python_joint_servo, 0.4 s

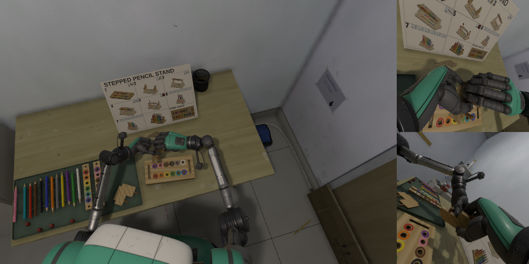R joints 42 10 -28 66 100 -70 -86, 540 57 883, 7 68 -73, -6 73 68, 22, tips 15 28 124, 21 65 125, 4 66 125, -12 66 122, -28 68 109. L joints 19 12 -8 102 44 -71 64, 545 74 877, 2 -90 -43, -84 -25 49, 35, tips 15 -9 124, 14 -73 125, 6 -45 63, -10 -42 56, -22 -42 51. Torso joints 255. Base. Camera 116 -125 1937, 44 1 -90, 5 -100 1
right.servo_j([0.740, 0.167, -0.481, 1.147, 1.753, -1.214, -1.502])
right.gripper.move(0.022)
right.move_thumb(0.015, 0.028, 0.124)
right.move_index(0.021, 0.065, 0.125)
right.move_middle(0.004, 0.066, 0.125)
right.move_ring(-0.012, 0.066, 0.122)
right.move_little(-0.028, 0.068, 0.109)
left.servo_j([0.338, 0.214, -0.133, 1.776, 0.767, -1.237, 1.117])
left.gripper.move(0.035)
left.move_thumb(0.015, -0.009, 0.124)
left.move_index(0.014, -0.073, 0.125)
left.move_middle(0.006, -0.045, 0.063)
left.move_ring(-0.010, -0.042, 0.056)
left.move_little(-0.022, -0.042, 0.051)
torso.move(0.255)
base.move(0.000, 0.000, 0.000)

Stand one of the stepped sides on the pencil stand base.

right.servo_j([0.740, 0.168, -0.481, 1.148, 1.753, -1.214, -1.501])
right.gripper.move(0.009)
right.move_thumb(0.015, 0.034, 0.124)
right.move_index(0.021, 0.059, 0.125)
right.move_middle(0.004, 0.057, 0.125)
right.move_ring(-0.012, 0.057, 0.122)
right.move_little(-0.028, 0.059, 0.109)
left.gripper.move(0.020)
left.move_thumb(0.016, -0.029, 0.122)
left.move_index(0.017, -0.057, 0.121)
left.move_middle(0.007, -0.045, 0.063)
